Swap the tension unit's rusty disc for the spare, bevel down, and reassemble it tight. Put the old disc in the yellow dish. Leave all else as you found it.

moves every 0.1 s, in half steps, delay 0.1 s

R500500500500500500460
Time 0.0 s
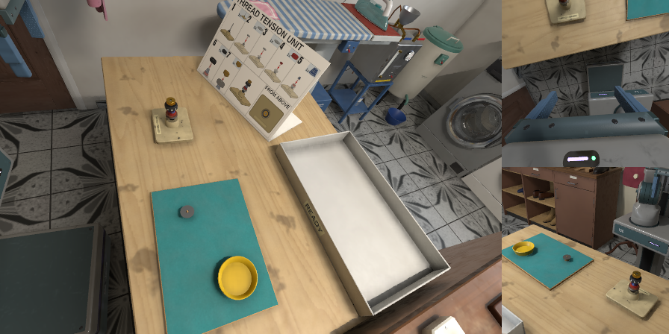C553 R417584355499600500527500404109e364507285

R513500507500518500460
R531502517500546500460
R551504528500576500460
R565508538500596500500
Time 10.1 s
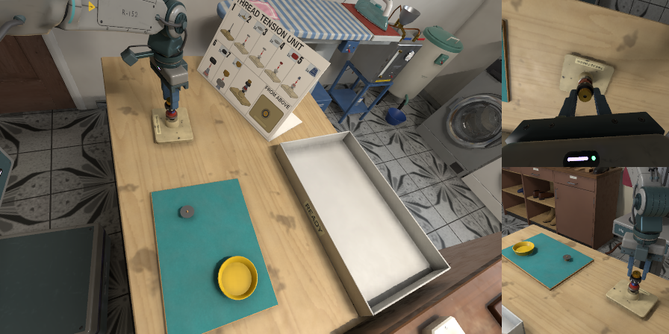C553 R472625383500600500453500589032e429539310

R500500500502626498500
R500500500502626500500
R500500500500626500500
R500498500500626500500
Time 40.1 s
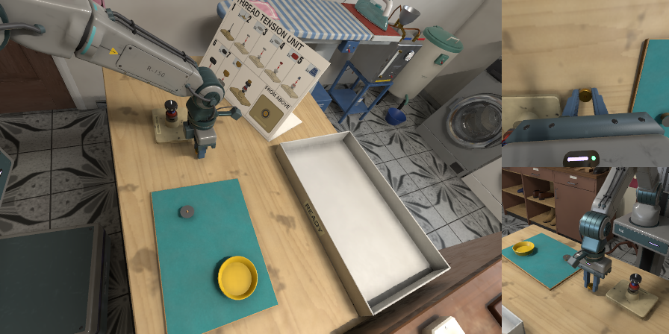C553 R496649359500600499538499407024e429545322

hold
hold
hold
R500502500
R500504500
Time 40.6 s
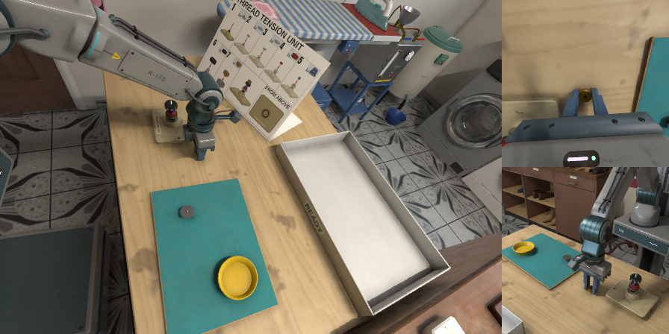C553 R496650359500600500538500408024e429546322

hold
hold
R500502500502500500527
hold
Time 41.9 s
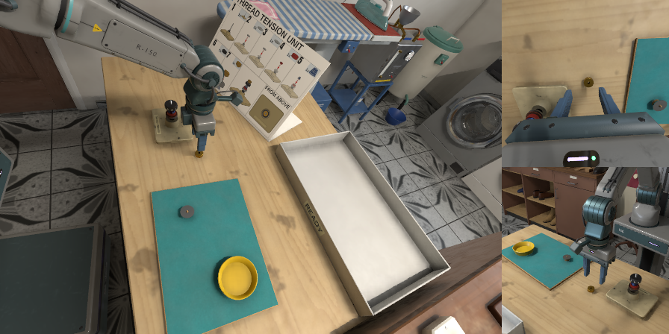C553 R492631363500600501537501407051e421536320

R431440568
R431450570
R431458566
R444478555
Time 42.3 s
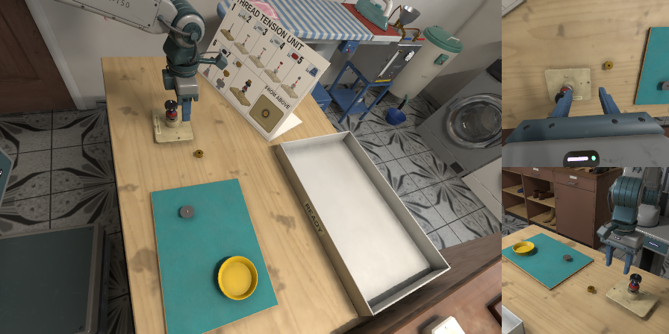C553 R479620376500600500537500407051e412531324

R462506539
R479522522
R492516508
R498504502
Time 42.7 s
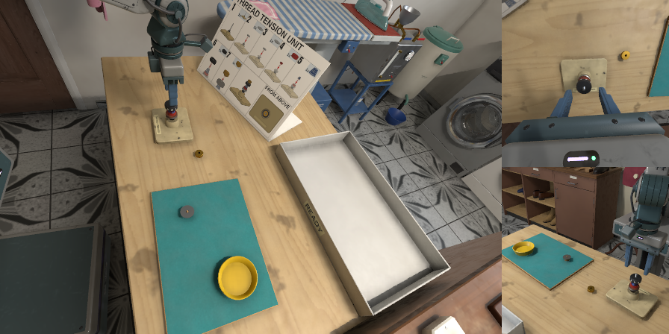C553 R472620383500600500537500407051e410532326

hold
hold
hold
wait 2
R500518500
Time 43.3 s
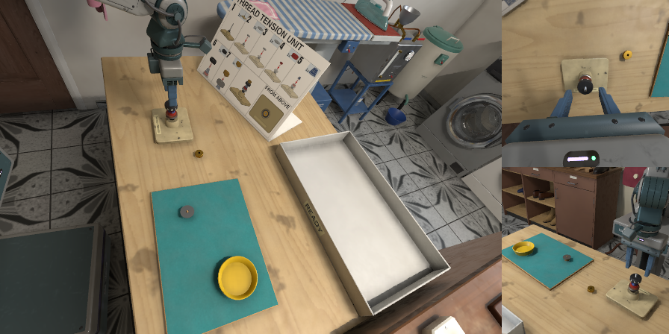C553 R472620383500600500537500407051e410532326

R500536500
R500544500
R500534500
R500520500
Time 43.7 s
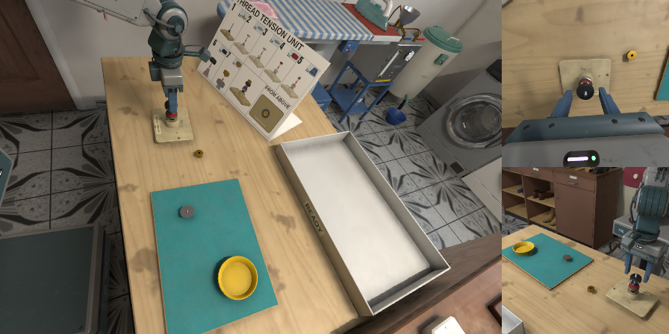C553 R472628383500600500537500407051e411534328

hold
hold
hold
R500498500500500500479
hold
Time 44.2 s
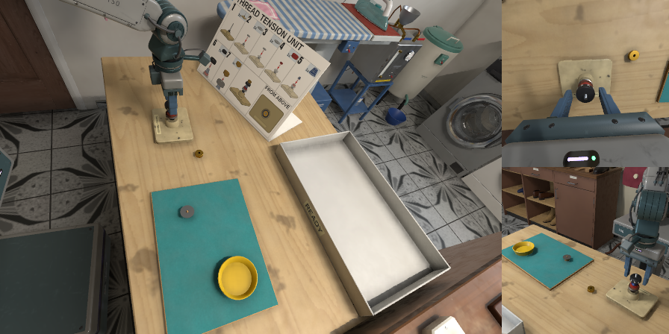C553 R472629383500600500537500407051e412534328

hold
hold
R500486498
R500462498
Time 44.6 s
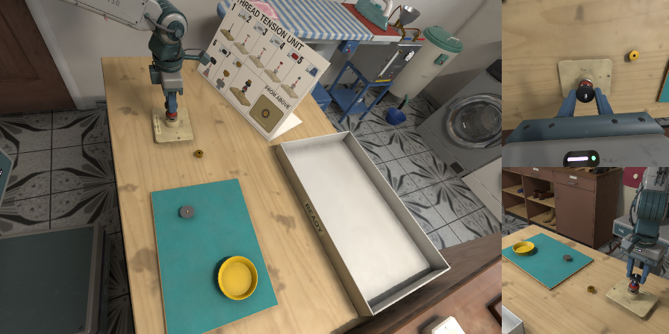C553 R472627383500600500537500407035e411534328

R505446489
R511448470
R524470440
R536498416
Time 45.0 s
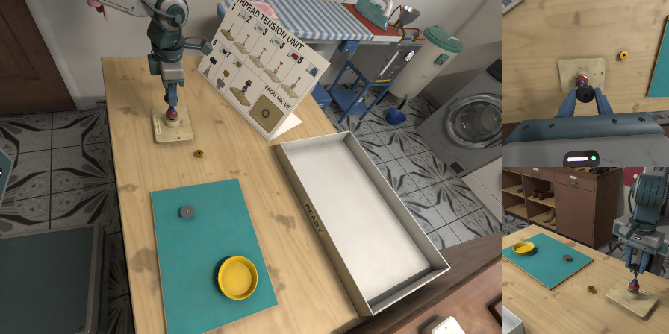C553 R474619377500600500537500407035e410530323

R540526405
R540542405
R535558418
R527580436
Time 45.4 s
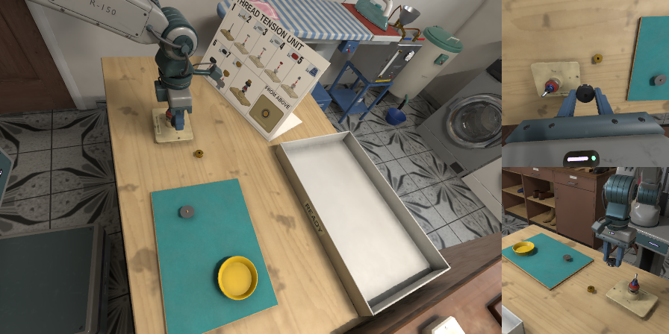C553 R482626359500600501537501407035e414529316

R517592461
R508590481
R501572494
R500554500
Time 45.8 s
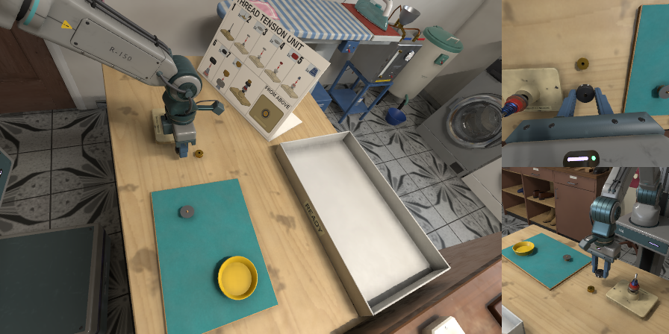C553 R484643354500600500537500407035e420534317

R500538500
R500532500
R500522500
hold
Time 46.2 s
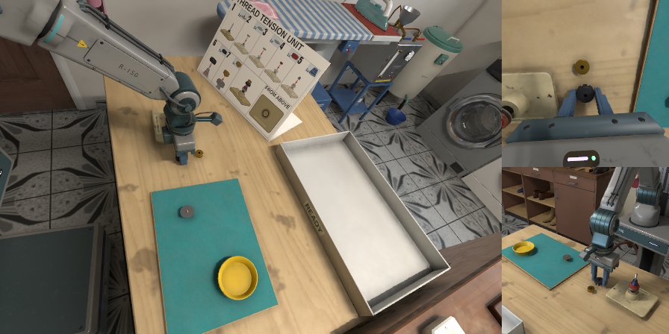C553 R484650354500600500537500407035e423537319

hold
R500500500
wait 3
R500500500500500500510
hold
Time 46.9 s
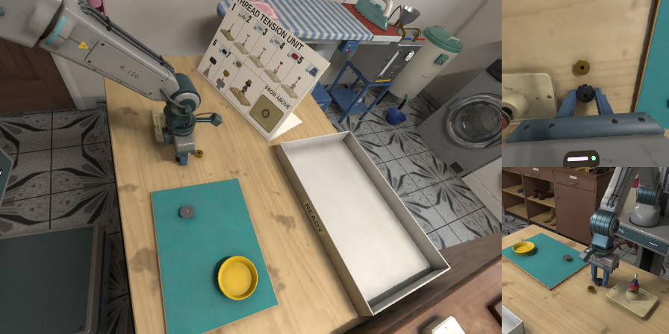C553 R484650354500600500537500407037e423537319

hold
hold
R500498500
R500480500
R498456500
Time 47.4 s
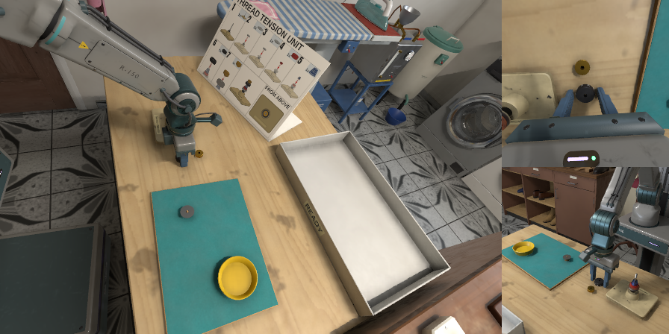C553 R484649354500600500537500407045e422537318

R496428507
R492410517
R483408537
R474416558
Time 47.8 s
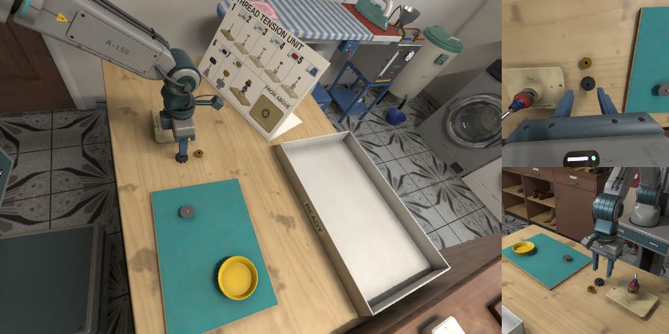C553 R483633357500600500537500407045e416531317

R468430577
R464440584
R464452584
R465462582
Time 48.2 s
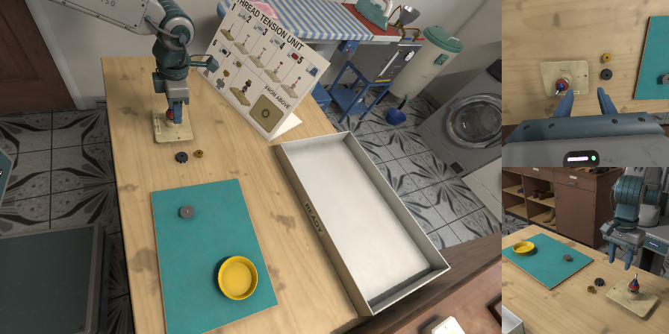C553 R476620373500600500537500407045e411529321

R473488564
R482512541
R492522519
hold
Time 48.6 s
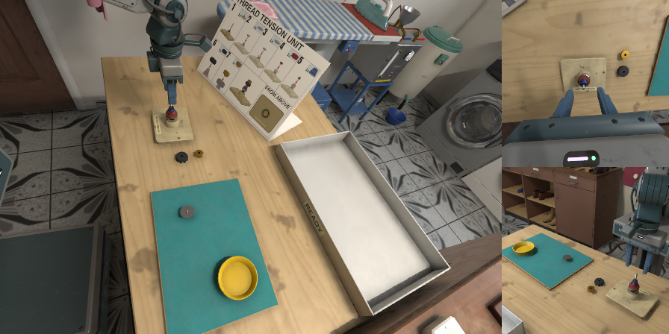C553 R472620383500600500537500407045e410532326

hold
hold
hold
hold
hold
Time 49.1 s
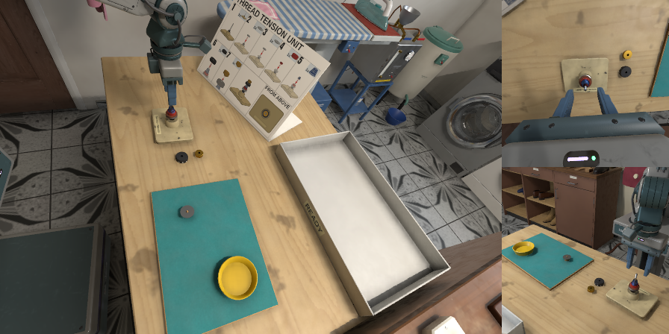C553 R471620383500600500537500407045e410532326

R500520500
R500540500
R500554500
R500552500
R500548500
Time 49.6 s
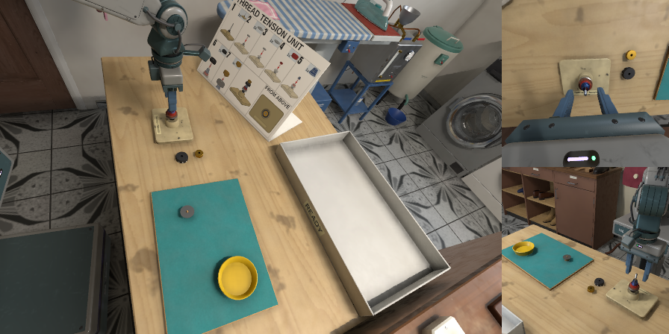C553 R471628383500600500537500407045e412534328

R502540500
R500522500
R500508500
hold
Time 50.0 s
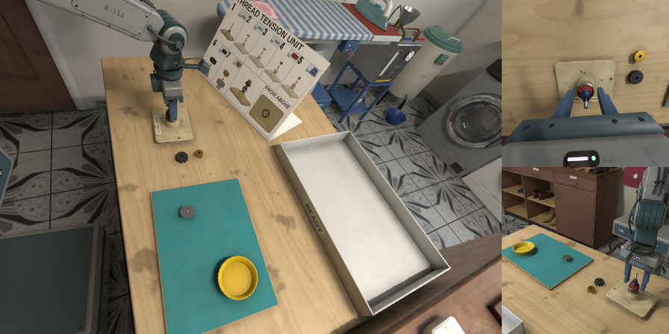C553 R471635383500600500537500407045e413536329

hold
hold
R500498498500500500474
hold
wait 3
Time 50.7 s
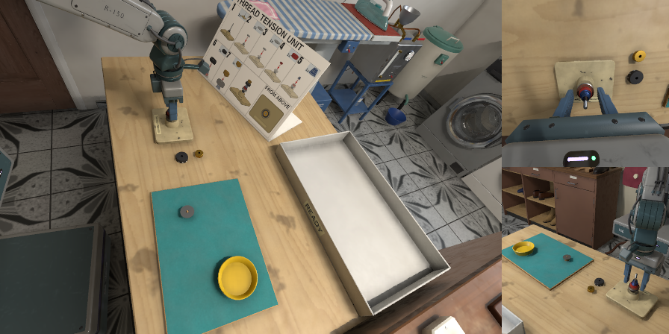C553 R472635383500600500537500407045e413536329

hold
hold
hold
R500486500
R500462500
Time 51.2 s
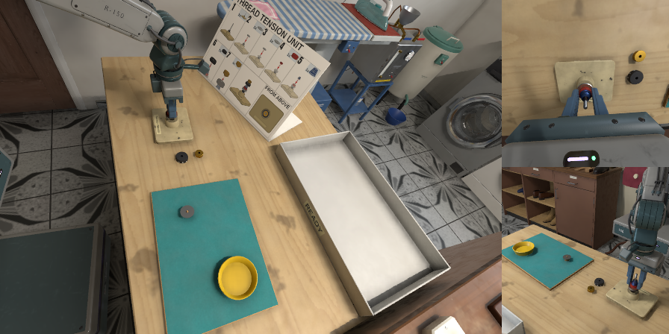C553 R472634383500600500537500407024e413536329

R500438500
R500428500
R500436484
R500454457
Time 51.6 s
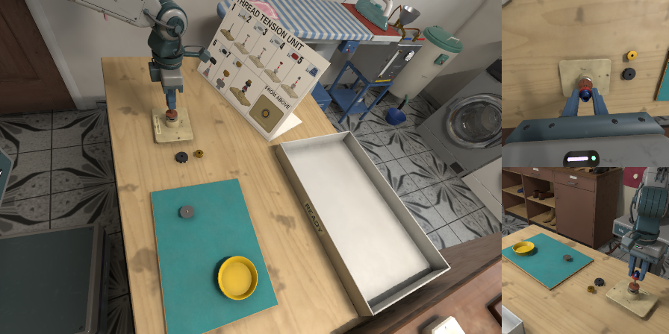C553 R472623383500600500537500407024e410531326

R501480424
R502504404
R500526393
R499538395
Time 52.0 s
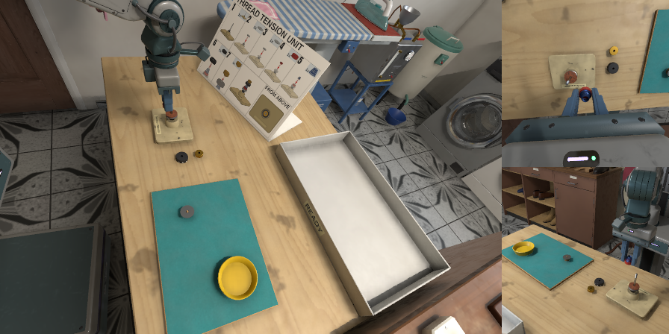C553 R472620368500600500537500407024e407525316

R501556408
R502576429
R501590453
R499590477
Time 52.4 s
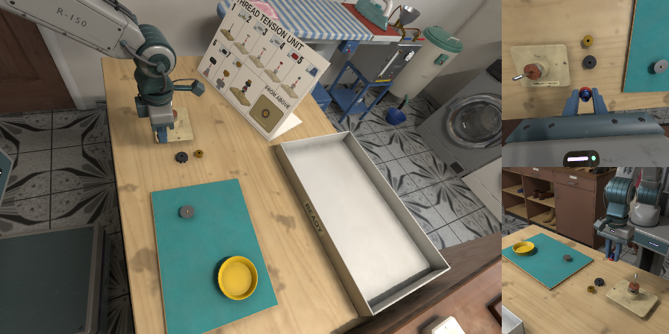C553 R472633351500600500537500407024e410525312

R499576494
R500558500
R502540500
R500530500
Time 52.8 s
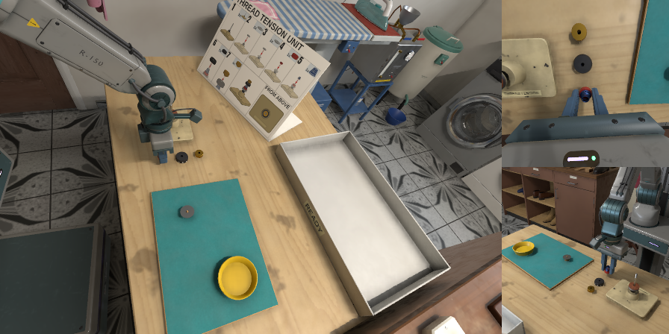C553 R472647349500600500537500407024e415529315

R500522500
hold
hold
R500500500
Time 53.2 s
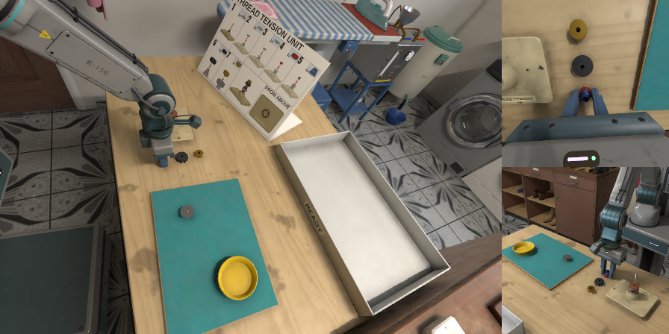C553 R472650349500600500537500407024e416530316

hold
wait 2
R500500500500500500522
hold
hold
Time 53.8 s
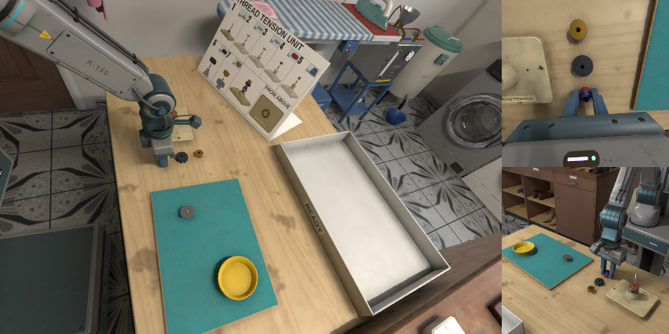C553 R472650349500600500537500407046e416530316

hold
R500498500
R500480500
R500454500
R500424508
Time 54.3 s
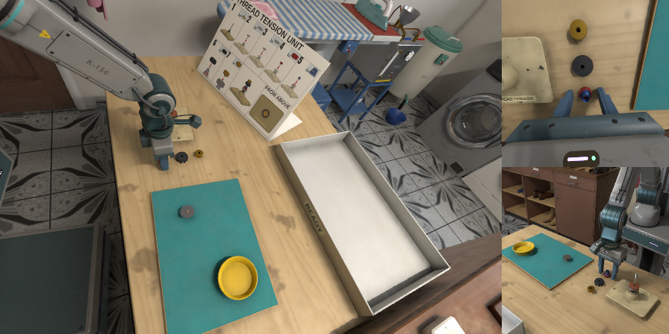C553 R472648349500600500537500407046e414528315

R499408522
R499408547
R498420571
R498434588
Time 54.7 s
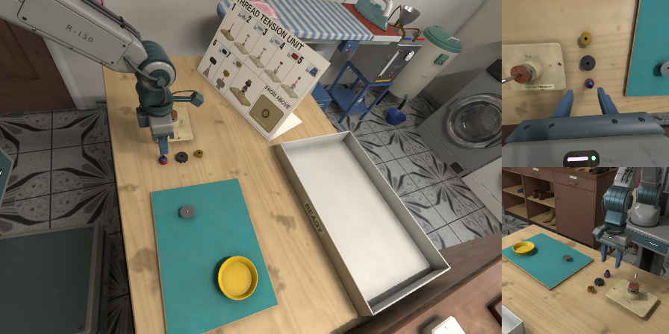C553 R472630355500600500537500407046e408524314

R498444598
R498452598
R499462594
R500488572
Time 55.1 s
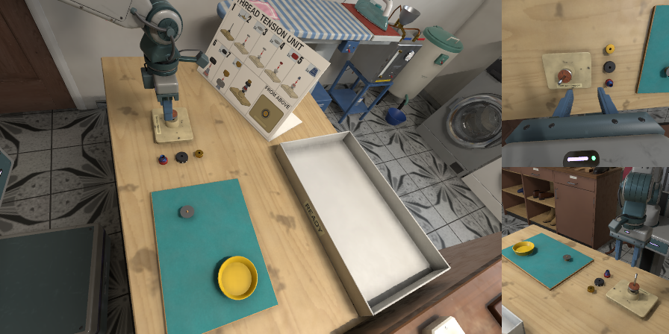C553 R471618377500600500537500407046e408528322

R501514548
R501522521
hold
R500500500
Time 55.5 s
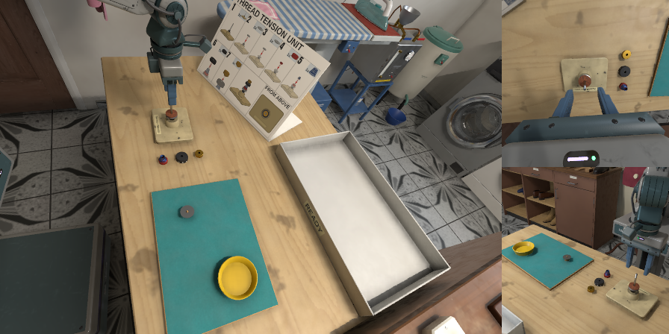C553 R472621383500600500538500407046e410532326

hold
R500500500
hold
hold
R500522500
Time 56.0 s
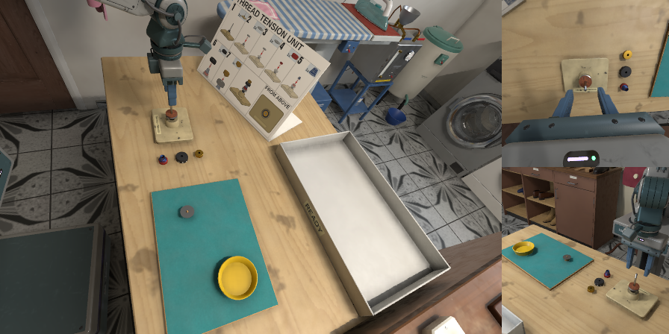C553 R471620383500600500537500407046e410532326

R500544500
R500560500
R500558500
R500552498
